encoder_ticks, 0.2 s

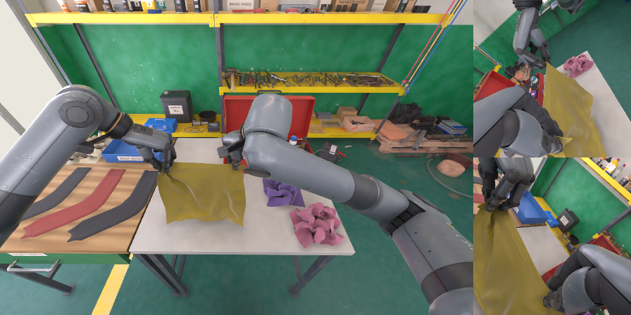R joints 52 39 -44 130 45 -96 52, 490 7 1113, 1 0 -100, 89 46 1, 0, tips 16 43 124, 24 51 125, 6 49 124, -14 43 57. L joints 26 61 -3 125 95 -89 -21, 483 206 1110, 1 1 -100, -31 95 1, 0, tips 16 -39 125, 24 -52 125, 6 -50 124, -14 -43 56. Torso joints 700. Base. Head 0 42. Camera 134 0 1462, 74 0 -67, 0 -100 0
2643,2486,1552,3531,2556,959,2645,0,16,43,124,24,51,125,6,49,124,-14,43,57,2343,2737,2015,3466,3129,1034,1807,0,16,-39,125,24,-52,125,6,-50,124,-14,-43,56,700,0,0,2048,2049,2527

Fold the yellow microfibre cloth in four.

2644,2486,1555,3538,2560,951,2649,0,23,79,104,22,30,115,6,33,114,-14,43,57,2340,2740,2021,3472,3135,1030,1811,0,23,-80,103,22,-29,114,6,-33,114,-13,-42,56,700,0,0,2048,2048,2526
